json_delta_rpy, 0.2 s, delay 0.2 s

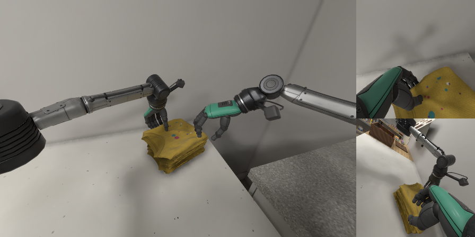R 520 -113 985, 5 20 -98, 23 95 21, 32, tips 15 23 124, 21 70 126, 4 71 126, -13 71 122, -28 73 109. L 656 43 924, -7 -26 -96, -78 -58 21, 26, tips 15 -27 124, 21 -67 125, 4 -67 125, -13 -68 122, -28 -69 110. Base. Head -2 22. Camera 173 -3 1271, 85 -3 -53, -3 -100 1

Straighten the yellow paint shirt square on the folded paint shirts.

{"right": {"grip": 0.33}, "left": {"position": {"x": 0.1, "y": 1.0, "z": -1.1}, "grip": 0.21, "thumb": {"thumb_x": 0.0, "thumb_y": 2.7, "thumb_z": 1.0}, "index": {"index_x": 0.0, "index_y": -1.6, "index_z": 1.0}, "middle": {"middle_x": 0.0, "middle_y": 0.6, "middle_z": 0.5}, "ring": {"ring_x": 0.0, "ring_y": 1.0, "ring_z": 0.1}, "little": {"little_x": -0.1, "little_y": 0.2, "little_z": 0.1}}}
